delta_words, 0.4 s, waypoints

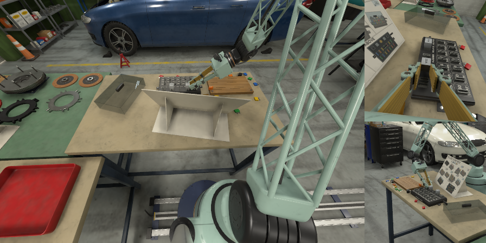R 68 509 661, -79 62 -4, -5 0 100, 27. Camera 583, 0 82 58, 100 0 0

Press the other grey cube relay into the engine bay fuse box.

R left 1 up 2 tipleft 1 open 15
